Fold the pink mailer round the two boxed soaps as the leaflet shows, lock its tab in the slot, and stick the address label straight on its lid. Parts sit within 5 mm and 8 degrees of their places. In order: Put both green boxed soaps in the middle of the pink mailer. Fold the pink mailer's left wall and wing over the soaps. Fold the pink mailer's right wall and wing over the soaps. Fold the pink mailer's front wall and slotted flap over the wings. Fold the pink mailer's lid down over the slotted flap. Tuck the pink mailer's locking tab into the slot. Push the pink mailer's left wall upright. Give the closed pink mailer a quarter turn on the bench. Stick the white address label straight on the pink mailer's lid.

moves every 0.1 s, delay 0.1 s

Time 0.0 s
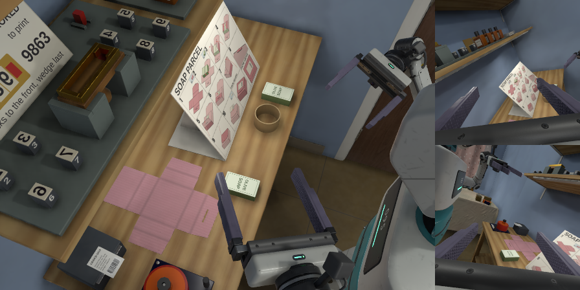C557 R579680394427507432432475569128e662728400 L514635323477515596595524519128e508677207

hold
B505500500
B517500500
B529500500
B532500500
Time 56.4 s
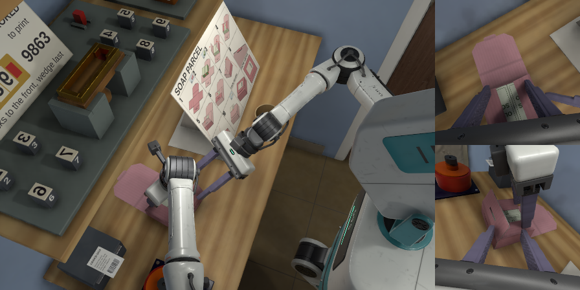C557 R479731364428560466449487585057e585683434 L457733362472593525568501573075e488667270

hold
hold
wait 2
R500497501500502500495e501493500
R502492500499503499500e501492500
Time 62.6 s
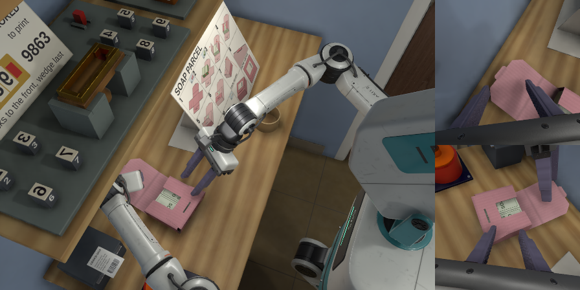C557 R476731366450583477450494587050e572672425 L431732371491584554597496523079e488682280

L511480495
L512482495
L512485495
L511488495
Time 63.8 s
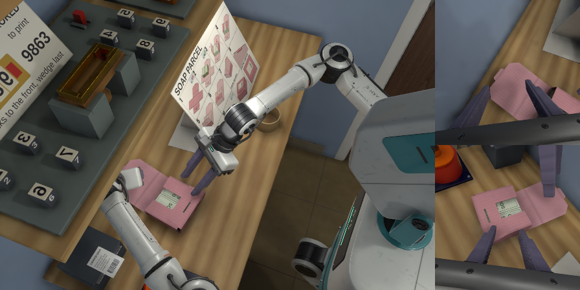C557 R476731366449583477450494587050e572672425 L431729371492584554597494523079e488681282

L497501500
hold
hold
hold
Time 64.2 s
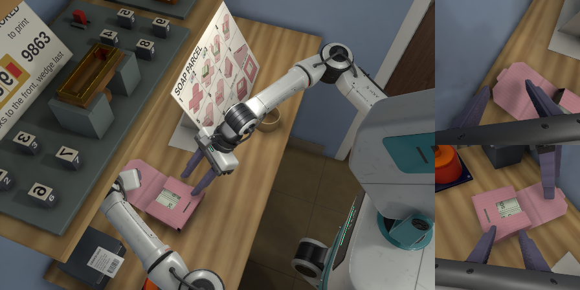C557 R476731366449583477450494587050e572672425 L429731372492584554597495523079e489682284

L499502500
L498502500
hold
hold
hold
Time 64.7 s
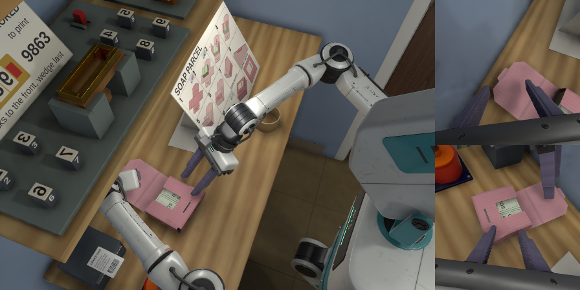C557 R476731366449583477450494587050e572672425 L429731372492584554597495523079e489682284

L497507502
L495512502
L498512502
L501508501
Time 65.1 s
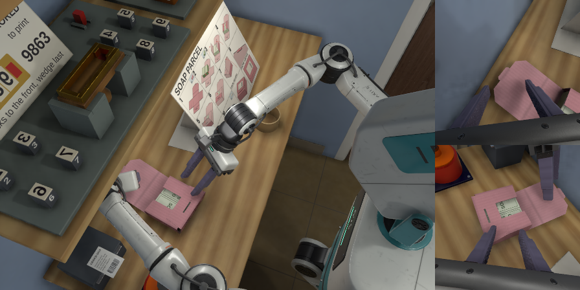C557 R476731366449583477450494587050e572672425 L428734372492584554597495523079e490683287

L504505499
L506502499
L507495498
L507488497
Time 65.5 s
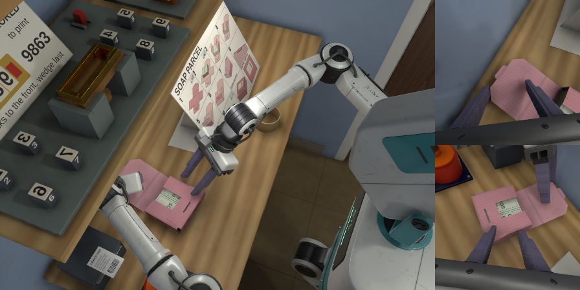C557 R476731366450583477450494587050e572672425 L430736372491584554597495523079e488684283

L509482496
L512478494
L515478493
L515482492
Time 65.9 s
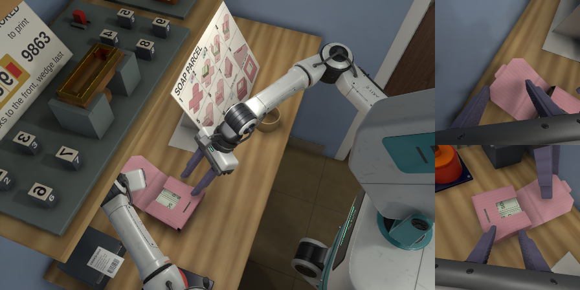C557 R476731366450583477450494587050e572672425 L434726369491584554597496523079e486680276

L510491495
L505498499
hold
hold
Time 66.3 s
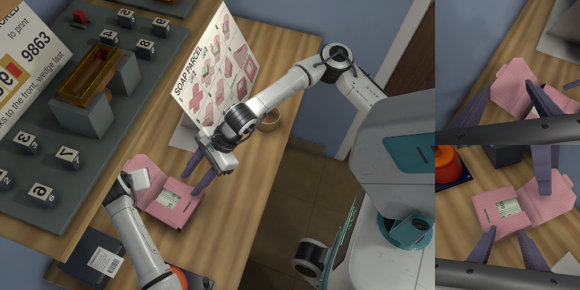C557 R476731366450583477450494587050e572672425 L437722367491584554597496523079e486678270

R501510502501500501500 L508501497499504499509
R501510502499501504500 L514501492499508500518
R502509502498501506500 L518504489498511500500
R502509502497501507500 L517505488497512500512
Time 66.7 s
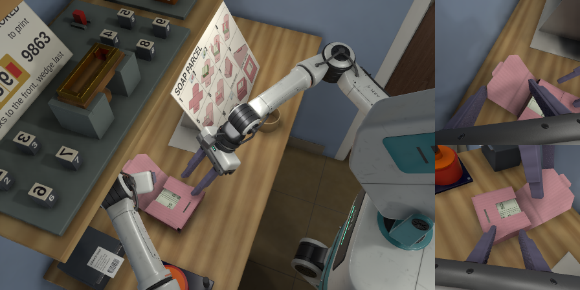C557 R477731366445580475451494587050e574673426 L441722365494584554599497516098e485677268

R502509502497500508500 L519506488498512501500
R502509502497500508500 L519506487498513502500
R502509502497501507500 L517506487498514503500
R502509502497501507500 L515506488498514504500e500499486
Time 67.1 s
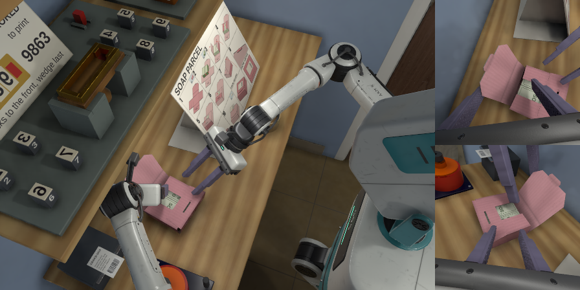C557 R477731367434569470453494588050e580678431 L448724359500586551600502497105e484678261

R502509501498500506500 L513506488499514505500
R502510501498500505500 L511505487500515506500
R502510501499500504500 L509505487501515506500
R502510501500500502500 L509505488502515507500
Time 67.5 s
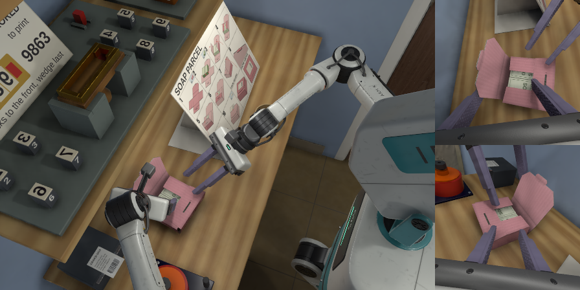C557 R477731367427559466454494589050e586682434 L454726353503586551596511476104e484679254

L508505489503514508500
L506504489504513508500
L505504490504512508500
L504503493504509508500
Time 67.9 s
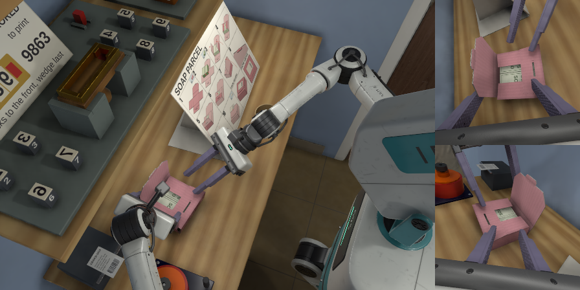C557 R477731367425557465454494589050e587684435 L457727348503584554587524457104e485682245

L502503496503504507500
L501505497502501505500
hold
L499507498
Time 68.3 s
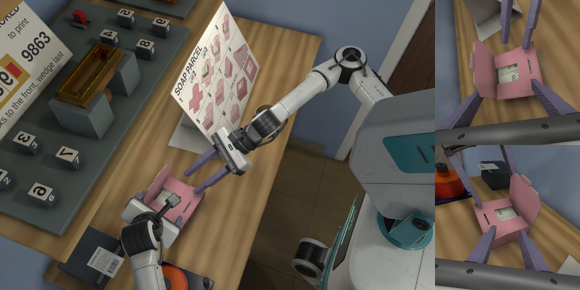C557 R478731367426557465454494589050e587684435 L459727347499581559582535454104e486684239

hold
hold
L498505498496500495503
L499504498493500490500
L500505498491500486500
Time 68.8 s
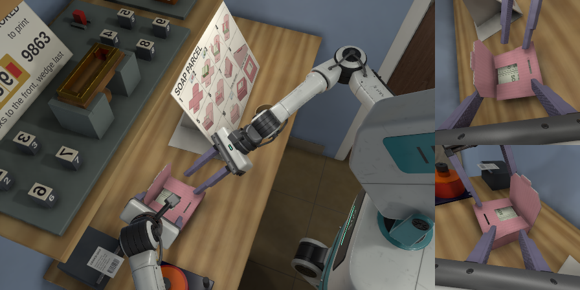C557 R478731367426557465454494589050e587684435 L459727347501582558583531454104e486684240

L501505500490500485500
L501508501491501487500
L501510500494501490500
R500508501 L500511499
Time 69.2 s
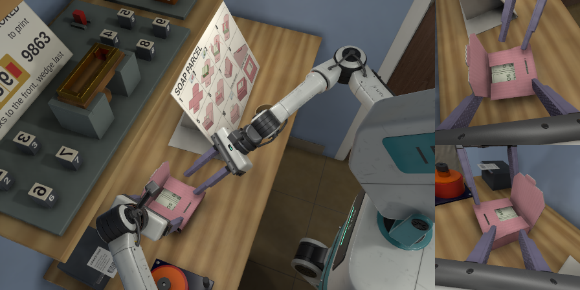C557 R478731367426557465454494588050e587684435 L459729347520586546587507450107e484683252

R500506501 L500511500499499499495
R500502501 L500508500
R500499501e500494500 L500508500500500501490
R500498500e500495500
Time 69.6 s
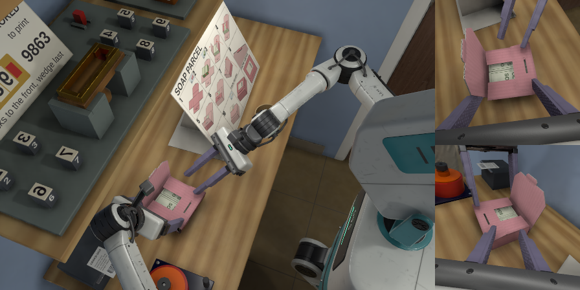C557 R478731367426558466454494589050e587684435 L459732346524586544587502450107e484684254

R501498500e499497499 L499509500500500501495
Re502498501
L499508501
L499508501
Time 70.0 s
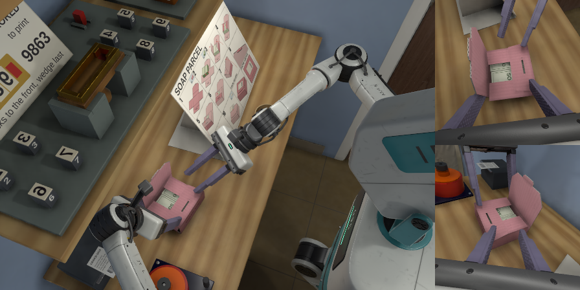C557 R478730367426559466454493589050e587682435 L459732347524586545587501450095e484684255

L498508501
hold
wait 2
R495500492495500498500
R491499484490499495500
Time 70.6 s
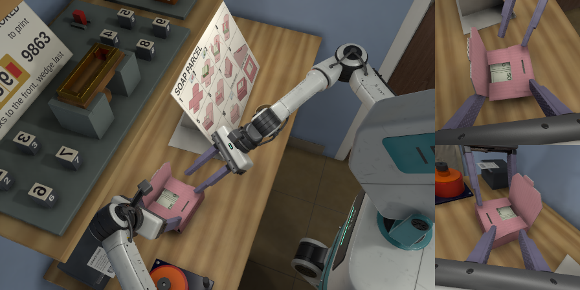C557 R478730367426559467454493589050e587682435 L459732347525586545587501450095e484684255

R489500484489499494500
R489501487489500495500
R493506492493500497500
R497509497
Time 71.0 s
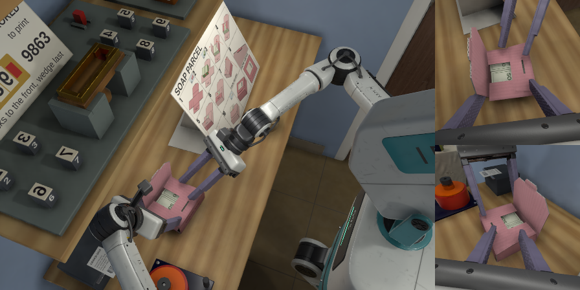C557 R474729361431558457454510588050e582683433 L459732347525586545587501450095e484684255

R500507502
R502505504 L498508501500500503503
R503505505 L498507501502500505500
R503504506 L498505502504500509500
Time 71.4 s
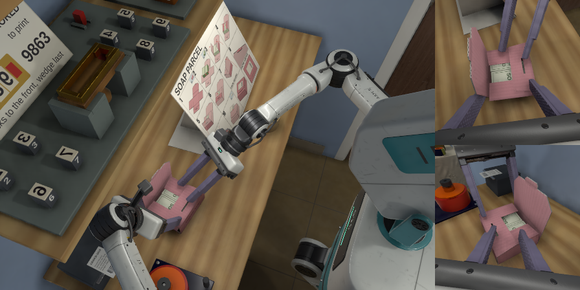C557 R474731360431557455453512588050e582685433 L459732347524586544587501450095e484684255

R504501505504500500500e503492501 L498503501506499513500
R505498506507500502500 L498501501508499516500
R509496512510500504500 L500501500509500517496e505501466
R513498518511501505500 L501502500509500517500
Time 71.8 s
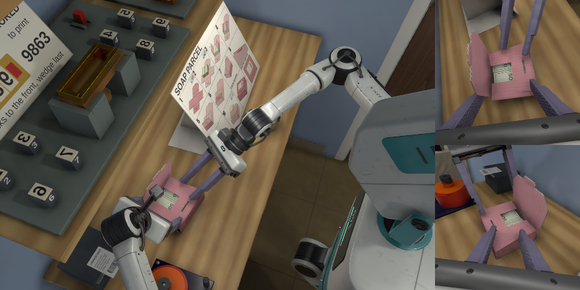C557 R475730362430558459453506588050e583683433 L459729347512585551586517452098e485684246

R509506513508500504500 L501504499507500514500
R502513504 L501506500505500511500
R499511500501500500500 L500507500503500507500
hold
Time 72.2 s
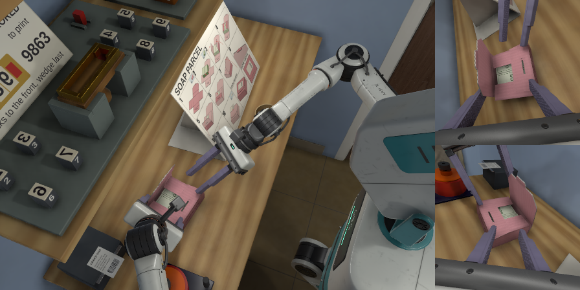C557 R479730367426558465453494588050e588682436 L460727346496580560581537454094e487684236

hold
hold
hold
hold
R500504503500501497500
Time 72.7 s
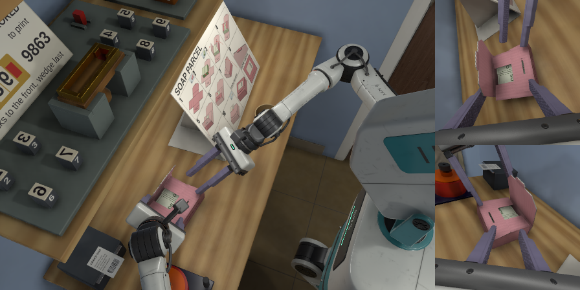C557 R479730367426557465453494588050e588683436 L460727346495579561580539455093e487684235

R499498502498502496500
R492497493495503496500
R487497484492504495500
R486501483492505495500
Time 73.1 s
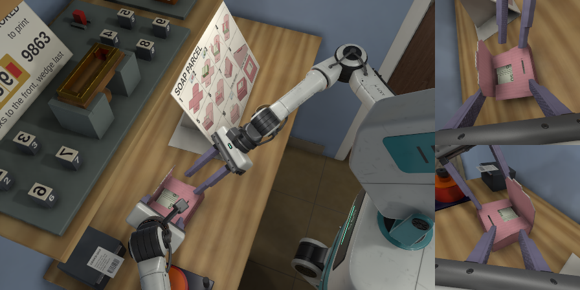C557 R477730365428559464456501590050e587682435 L460727346495580560580539455094e487684235

R488502488493505497500
R493506494e491502495
R497510498
R499511501
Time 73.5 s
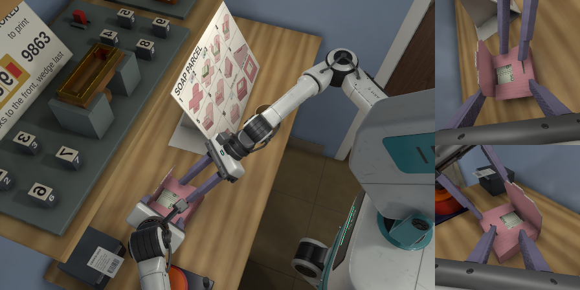C557 R473731360428558463461510592050e581684432 L460727346495579561580539455093e487684235

R502513503
R503512505
R504512507
R504513508
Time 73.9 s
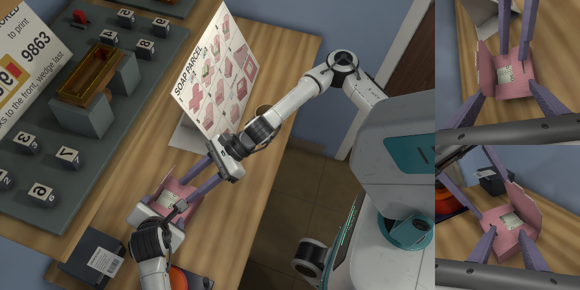C557 R474731361426556463460509591049e581685432 L460727346495579561580539455093e487684235

R504513507
R503512505499501496500
hold
R501511502
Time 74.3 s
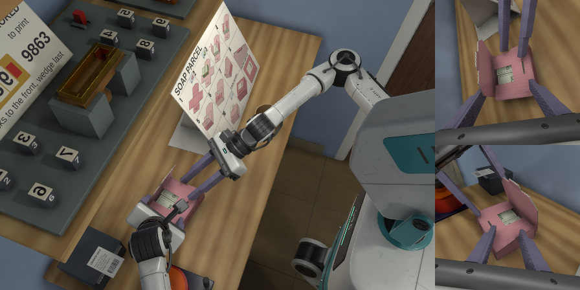C557 R475732363427556462461511592050e583685434 L460727346495579561580539455093e487684235

hold
R501509502
R499501502504503497500
R496493502506508496497
R492492500507511496500
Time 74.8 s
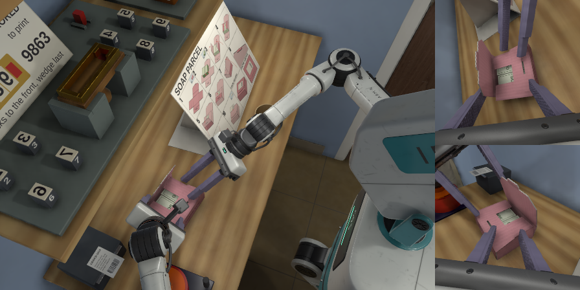C557 R475731363427559466465510593050e583685433 L460727346495579561580539455094e487684235

R491496500507513496500
R490499501507515496500e474486482
R491499502508516496500
R491499501508515496500
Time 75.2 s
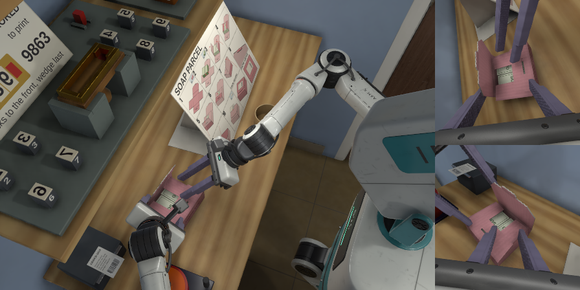C557 R471729363426566488485501599047e573680427 L460727346495580560580539455094e487684235

R492500501507515496497
R492500501507515496500
R492500501508515496500
R492499501508515496500
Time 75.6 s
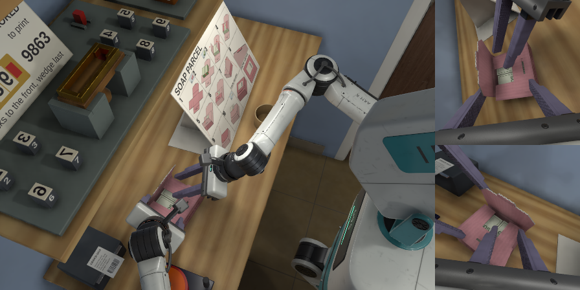C557 R468728364430570512508490599044e562675416 L460727346495580560580539455094e487684235

R493500501507514496500
R494503500506512497500
R494505500505509498497
R495509500503505499497
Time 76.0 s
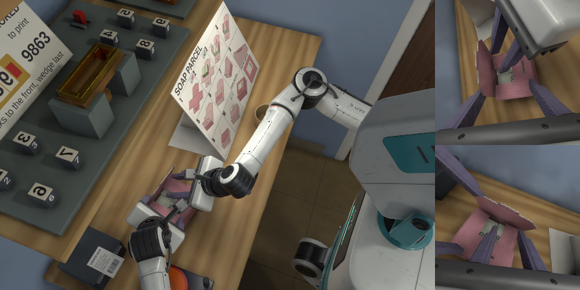C557 R465729364438571533526479594044e552672403 L460727346495579560580539455094e487684235

R496513501501502500497
R499510504500500500500
R502504507
R504501508
